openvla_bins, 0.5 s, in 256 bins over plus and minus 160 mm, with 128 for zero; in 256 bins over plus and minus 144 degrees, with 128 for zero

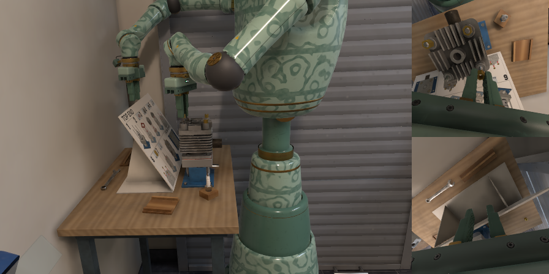R -281 -157 1229, 4 95 31, 38 -30 87, 24. L -75 -78 1023, 4 95 31, -54 28 -80, 12. Base. Camera 485, -4 -95 -31

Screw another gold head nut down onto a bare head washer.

128 128 128 128 128 128 55 128 134 130 128 128 128 22 128 128 128
